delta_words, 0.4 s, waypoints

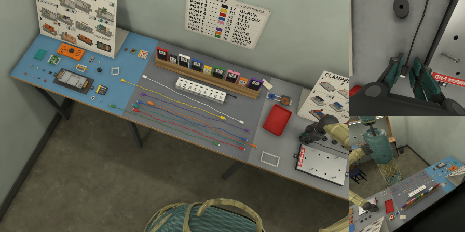R 741 1418 446, 0 100 1, -37 0 -93, 26. Base. Camera 2242, 0 93 38, 100 0 0

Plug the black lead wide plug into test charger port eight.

R left 1 down 7 away 1 tipaway 0
